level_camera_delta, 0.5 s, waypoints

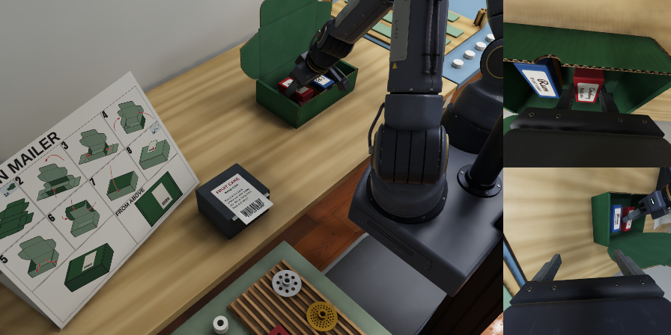R 307 663 1203, -42 82 -39, -60 -57 -56, 102. L 121 760 978, -32 88 35, -73 0 -68, 44. Base. Camera 808, 0 74 67, 100 0 0

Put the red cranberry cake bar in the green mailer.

R500500500 L500500500500500500518
